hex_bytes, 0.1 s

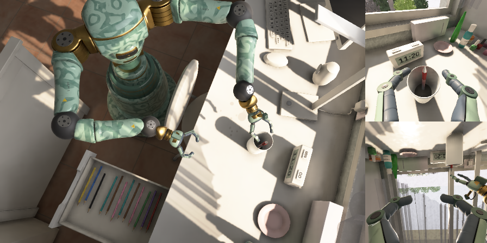R 51 885 148, 90 24 -37, 39 0 92, 35, tips 0 -23 84, 0 23 84. L 283 894 195, 47 45 -75, -85 0 -53, 45, tips 0 29 97, 0 -28 97. Camera 1189, 0 97 26, 100 0 0

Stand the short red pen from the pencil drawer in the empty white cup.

80080080080080080093F80080080080080080083280472F800800800603800800800800800800
